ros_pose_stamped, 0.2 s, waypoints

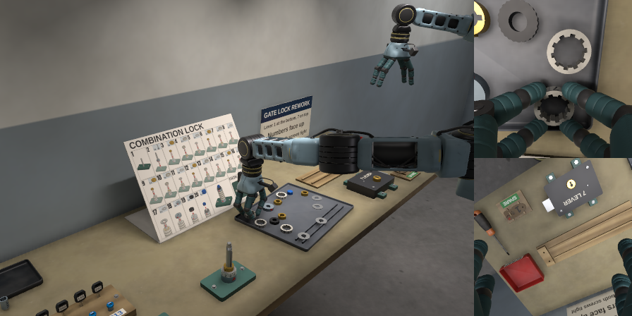R 471 -198 379, 0 0 -100, 44 90 0, 112, tips 19 -66 131, 19 66 131, -19 66 131, -19 -66 131. L 589 377 24, 0 0 -100, -12 99 0, 13, tips 19 15 130, 19 -14 129, -19 -12 129, -19 14 129. Base. Camera -143 1153 660, 66 -64 -39, -69 -72 2
right_pose: {position: {x: 0.4715, y: -0.1983, z: 0.3785}, orientation: {x: -0.228, y: -0.974, z: 0.001, w: 0.001}}
right_gripper: {position: 0.1117}
right_thumb: {thumb_x: 0.0186, thumb_y: -0.0659, thumb_z: 0.1312}
right_index: {index_x: 0.0186, index_y: 0.0657, index_z: 0.1312}
right_middle: {middle_x: -0.0186, middle_y: 0.0657, middle_z: 0.1312}
right_ring: {ring_x: -0.0186, ring_y: -0.0657, ring_z: 0.1312}
left_pose: {position: {x: 0.5895, y: 0.3770, z: 0.0243}, orientation: {x: 0.060, y: -0.998, z: 0.001, w: 0.000}}
left_gripper: {position: 0.0127}
left_thumb: {thumb_x: 0.0190, thumb_y: 0.0152, thumb_z: 0.1296}
left_index: {index_x: 0.0186, index_y: -0.0137, index_z: 0.1293}
left_middle: {middle_x: -0.0186, middle_y: -0.0125, middle_z: 0.1285}
left_ring: {ring_x: -0.0186, ring_y: 0.0140, ring_z: 0.1292}
base: {forward: 0.0000, left: 0.0000, turn_left: 0.000}

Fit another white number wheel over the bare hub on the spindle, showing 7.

right_pose: {position: {x: 0.4712, y: -0.1985, z: 0.3786}, orientation: {x: -0.229, y: -0.974, z: 0.001, w: 0.001}}
left_pose: {position: {x: 0.5743, y: 0.4019, z: 0.0639}, orientation: {x: 0.061, y: -0.998, z: 0.002, w: 0.000}}
left_gripper: {position: 0.0000}
left_thumb: {thumb_x: 0.0184, thumb_y: 0.0104, thumb_z: 0.1279}
left_index: {index_x: 0.0186, index_y: -0.0050, index_z: 0.1258}
left_middle: {middle_x: -0.0186, middle_y: -0.0048, middle_z: 0.1256}
left_ring: {ring_x: -0.0186, ring_y: 0.0051, ring_z: 0.1256}
